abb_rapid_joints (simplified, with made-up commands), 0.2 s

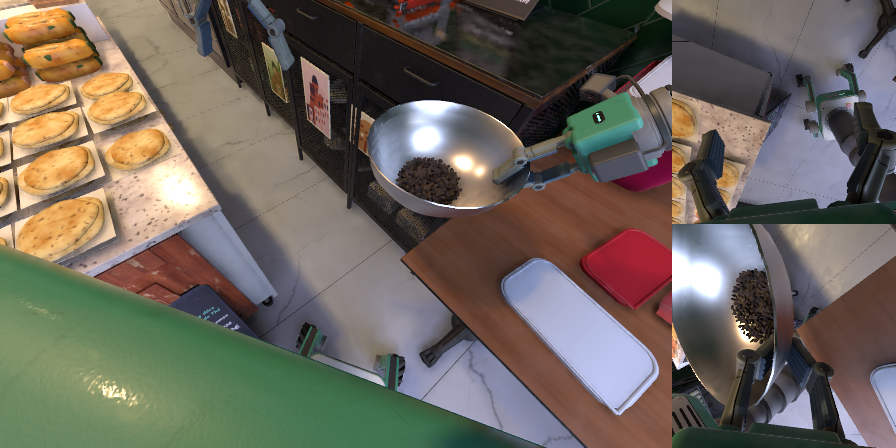R joints 135 41 41 120 -32 -33 34, 424 -134 949, 0 62 -79, 0 -79 -62, 3. L joints 152 33 35 107 -45 -71 41, 456 278 1037, 0 0 -100, 0 -100 0, 116. Torso joints 230. Base. Head 18 57. Camera 109 22 1220, 51 17 -84, 31 -95 0
T_ROB_R: MoveAbsJ [135.1,41.0,40.8,120.5,-32.0,-33.1,33.9], v10, fine, tool0;
T_ROB_R: g_MoveTo 3.5;
T_ROB_L: MoveAbsJ [151.7,33.3,34.7,107.4,-45.0,-70.7,40.9], v10, fine, tool0;
T_ROB_L: g_MoveTo 116.0;
Set_torso [230.4];
Set_base [0.0,0.0,0.0];
Set_head [18.1,57.4];

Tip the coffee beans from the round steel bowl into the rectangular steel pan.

T_ROB_R: MoveAbsJ [134.5,42.0,41.2,120.5,-31.8,-32.9,33.2], v20, fine, tool0;
T_ROB_R: g_MoveTo 0.0;
Set_base [-0.1,0.0,0.0];
